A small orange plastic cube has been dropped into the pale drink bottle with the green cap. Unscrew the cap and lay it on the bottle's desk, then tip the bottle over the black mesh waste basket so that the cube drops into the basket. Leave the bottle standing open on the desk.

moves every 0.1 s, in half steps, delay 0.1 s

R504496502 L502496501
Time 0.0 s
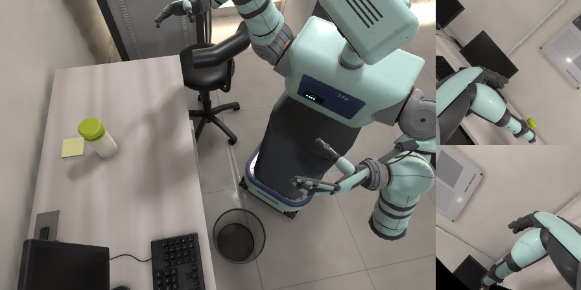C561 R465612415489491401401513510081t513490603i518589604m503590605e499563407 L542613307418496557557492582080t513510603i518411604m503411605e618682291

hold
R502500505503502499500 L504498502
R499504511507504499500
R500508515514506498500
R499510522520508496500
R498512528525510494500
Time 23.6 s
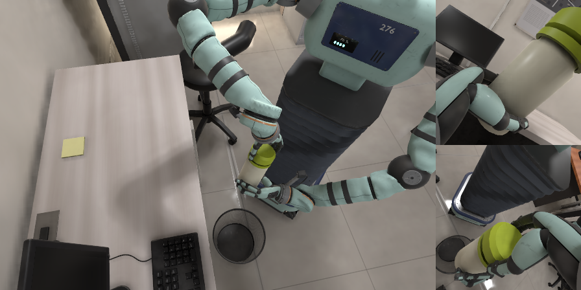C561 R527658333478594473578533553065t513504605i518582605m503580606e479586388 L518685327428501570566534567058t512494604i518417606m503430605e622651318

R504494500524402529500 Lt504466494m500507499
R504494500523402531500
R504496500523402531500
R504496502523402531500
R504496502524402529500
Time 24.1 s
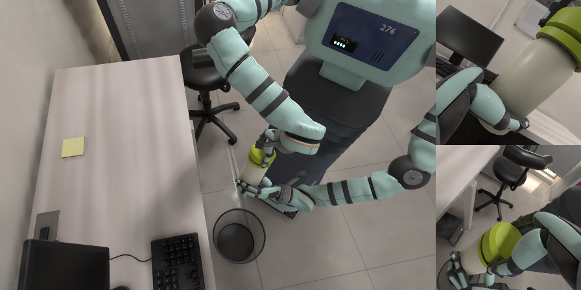C561 R527657332478594474493525597065t513504605i518582605m503580606e494583370 L519685327428501570566534567058t513495604i518417606m503430605e622651318

R504496502524402529500
R504496502523400531500
R505496504522402528500
R503496503522404528500
R503498503524402529500 Li499513502
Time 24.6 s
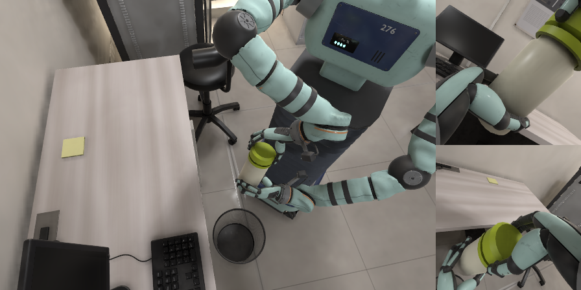C561 R528657332478594474414494551065t513504605i518582605m503580606e504582363 L519685327428501570566534567058t514495604i518417606m503430605e622651318

R503498503522402528500e485516509
R500496504522404528500
R500496504522408528500e450534532
R499496506518422524500e450528536
R500496504512440517500e455522536
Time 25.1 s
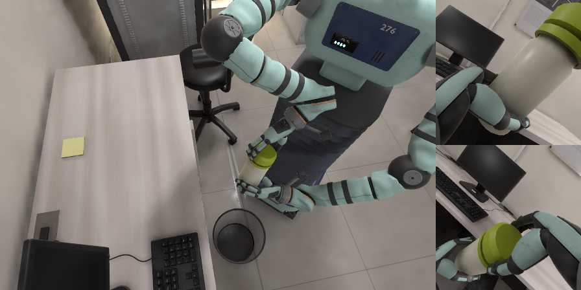C561 R528657333477594475414468461065t512504605i518582605m503580606e498588367 L519685327428501570566534567058t514495604i517417606m503430605e622651318

R501496503507466510500 Lt501466494
hold
R502494501499498502500
hold
hold
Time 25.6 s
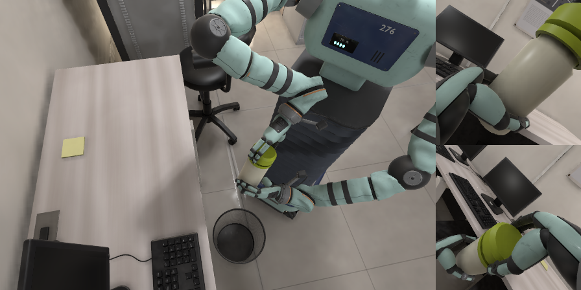C561 R528657333477594475426466442065t512504605i518582605m503580606e492591372 L519685327428501570566534567058t514495604i517417606m503430605e622651318

Rt500526498i499488502m501488500
Rt500509500i500496501m500496500
Rt500499500i500501500m500501500
Ri500501500m500502500 Lt501466494i500512502
Rt500499500i500502500m500503500
Rt500499500i500503500m500503500
R501498503t500494500i500505499m500506500
Rt501488498i500505499m500506500
